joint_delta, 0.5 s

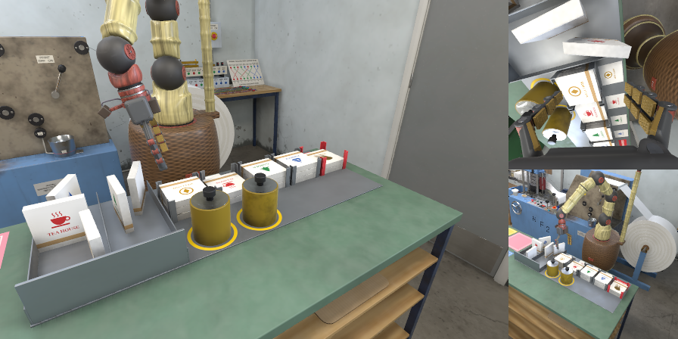R joints 31 -6 42 103 20 45 -123, 434 -162 142, 8 23 -97, -98 22 -3, 124. Torso joints 249. Base. Camera 1180 -328 456, -76 48 -43, 53 85 1

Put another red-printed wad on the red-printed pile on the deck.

R623538478451518588435500 B500500500
